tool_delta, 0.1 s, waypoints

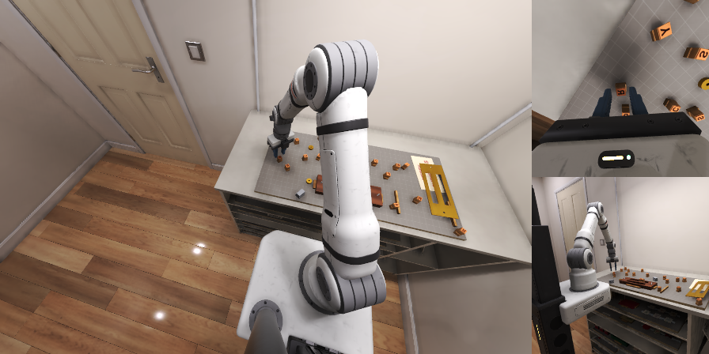R 65 656 552, 0 100 1, 88 0 48, 32. Base. Camera 1574, 0 84 54, 100 0 0

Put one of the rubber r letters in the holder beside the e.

R498501506500499499500 B500500500
